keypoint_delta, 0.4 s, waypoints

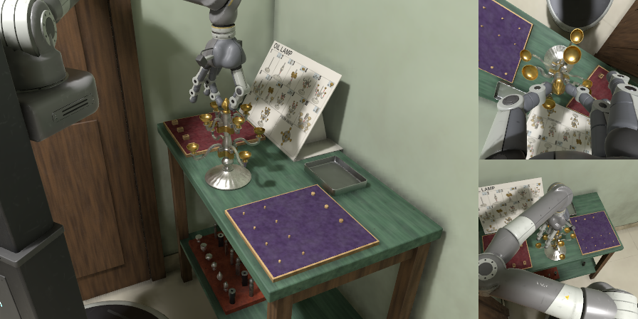R -38 465 1087, 2 100 0, -77 2 63, 23, tips 0 -23 176, 30 97 176, 0 22 178, -30 100 175. Base. Camera 712, 0 51 86, 100 1 0

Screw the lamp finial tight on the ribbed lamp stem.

R500500499483501504517500496t500506498i500500500m500492497r500500500 B500500500
